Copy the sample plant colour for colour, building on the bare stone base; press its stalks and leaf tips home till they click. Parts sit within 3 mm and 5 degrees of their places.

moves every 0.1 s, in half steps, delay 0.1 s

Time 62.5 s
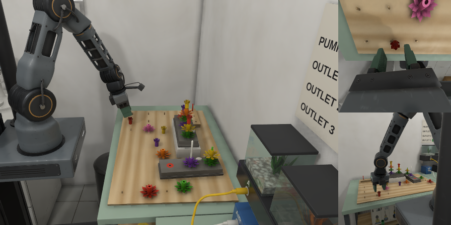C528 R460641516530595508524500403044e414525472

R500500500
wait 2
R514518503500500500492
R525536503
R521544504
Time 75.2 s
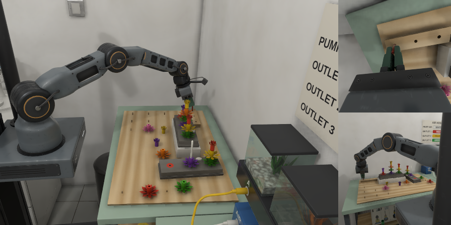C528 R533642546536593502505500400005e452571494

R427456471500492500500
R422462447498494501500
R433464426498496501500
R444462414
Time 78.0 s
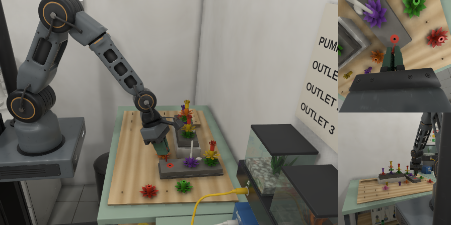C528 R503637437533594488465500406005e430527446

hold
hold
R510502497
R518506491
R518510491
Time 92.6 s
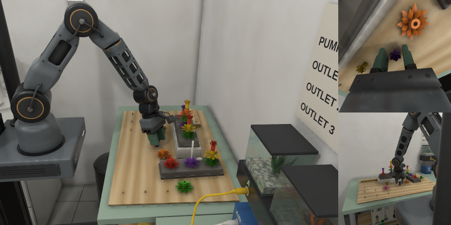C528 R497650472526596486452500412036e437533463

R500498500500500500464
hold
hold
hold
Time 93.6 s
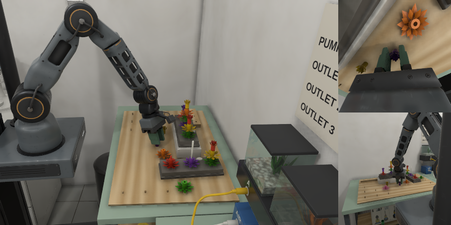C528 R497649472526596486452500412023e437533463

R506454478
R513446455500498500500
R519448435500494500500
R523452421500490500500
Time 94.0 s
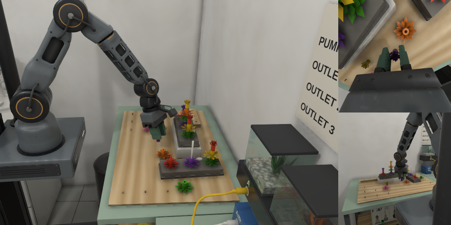C528 R499639466526596486453500412023e432529459

R526456415500488500500
R527460412498486501500
R524470411498486501500
R524480416499488498500
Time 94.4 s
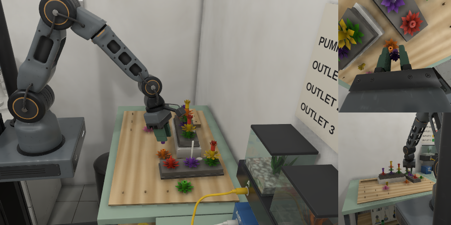C528 R504630448527596489461500408023e428526451

R518494433
R515504454
R509508476498502501500
R504504488
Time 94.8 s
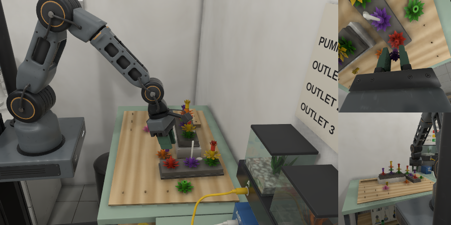C528 R508630436528595490465500406023e429526445

R500500496500500500500
hold
hold
hold
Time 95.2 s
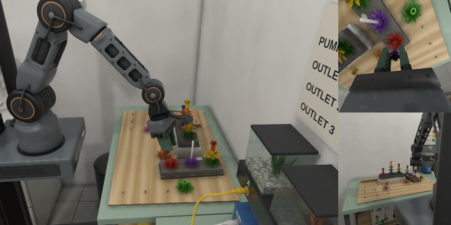C528 R508630435528596489465500407023e429527445

hold
R508502498
R516506495
R515510494
R510510494
R505510497
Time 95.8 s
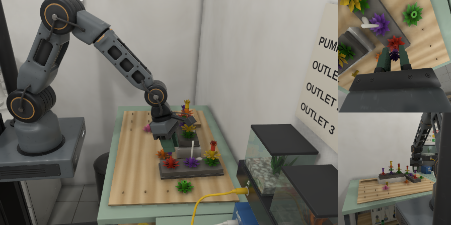C528 R510631434527596490465500407023e432528444

R502512499
R500512500
R500512500
hold
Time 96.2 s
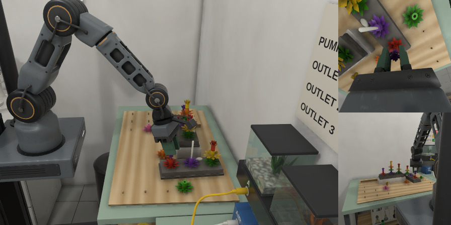C528 R511633434528596489465500406023e433529444

hold
hold
R500510500
R500514500
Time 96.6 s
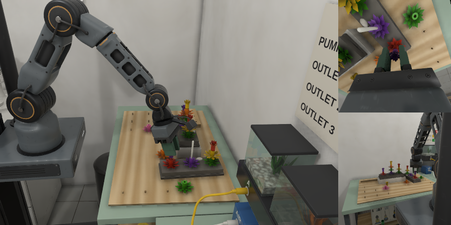C528 R511634434528595489465500406023e434529444

R500516500
R500516500
hold
R500508500
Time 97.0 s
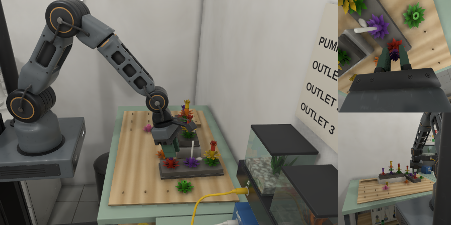C528 R511636434528595489464500407023e435530444

hold
hold
R500504500
R500502500500500500513
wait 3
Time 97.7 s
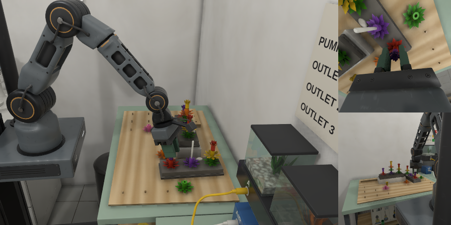C528 R511636434528595489464500407023e435530444

hold
hold
hold
hold
R500484500
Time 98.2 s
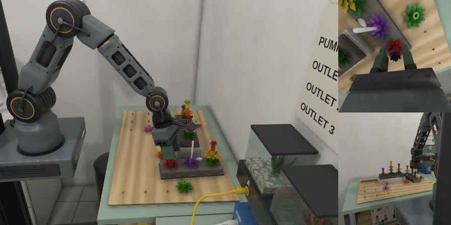C528 R511636434528595489464500407036e435530444

R499464498500500500506
R503444489500502500500
R511440475500506500500
R521478453499510498500
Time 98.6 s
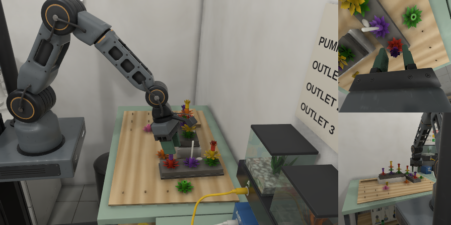C528 R511629433528595489464500407036e431528444

R529526436498514497500
R529564436498514497500
R525574448498512497500
R518564459499510498500
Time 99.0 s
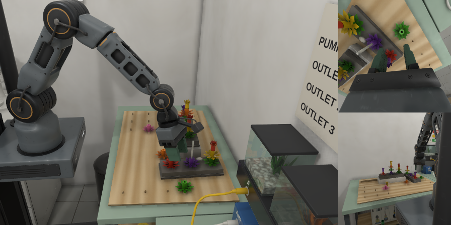C528 R517634420528595486455500411042e439533439

R515544466499506498500
R508522479499504498500
hold
hold
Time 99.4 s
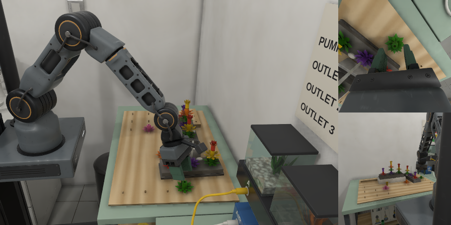C528 R519641414529595484451500413042e444537436

hold
hold
R516514492500500500480
R530530487
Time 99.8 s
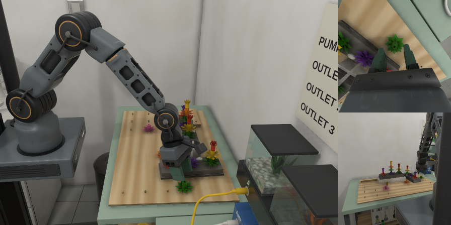C528 R520642414529594484451500413042e444537436

R525538487
R510532494
R502518499
hold
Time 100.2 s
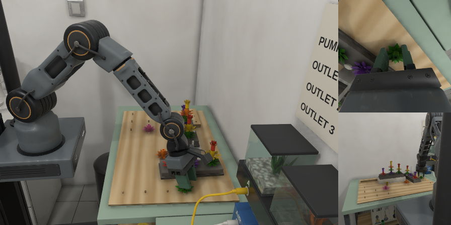C528 R524649412529594484451500413029e449542434

hold
R498498501500500500478
hold
R500500500
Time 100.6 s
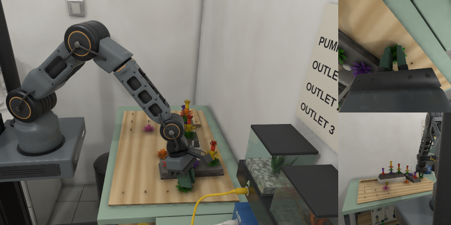C528 R524649412529594484451500413014e449543434

hold
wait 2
R500482500
R500460500
R499432503
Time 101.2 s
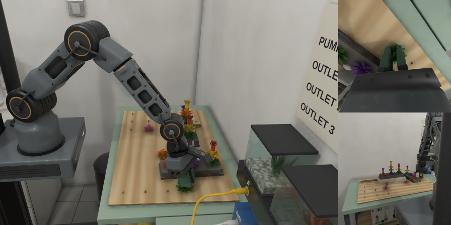C528 R524648412529594484451500413014e449542434

R498416508
R498404520500496500500
R497400534500492500500
R497408550500490500500
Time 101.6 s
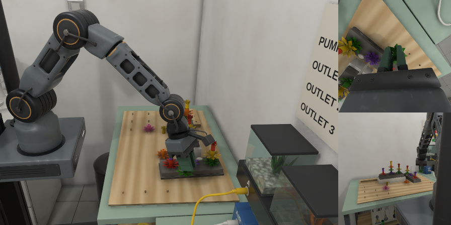C528 R524631414529594484452500412014e441535437

R498418564500488500500
R498438578501486502500
R496464584501484502500
R497494569500484500500
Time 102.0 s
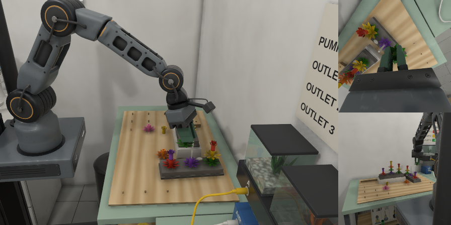C528 R523614427530594486460500408014e432528443

R498516548500488500500
R499518526
R501512513
hold
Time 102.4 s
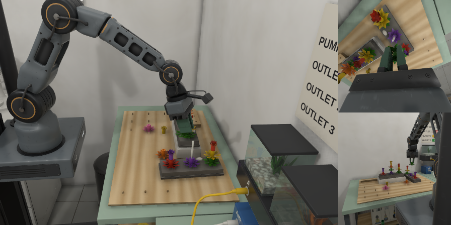C528 R522615438531594489468499405014e432528446

R500500500
hold
hold
hold
R515502494
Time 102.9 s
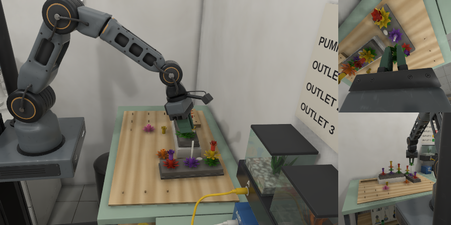C528 R522615439531594489468500405014e432528446

R531502489
R537506487
R533508489
R521508492
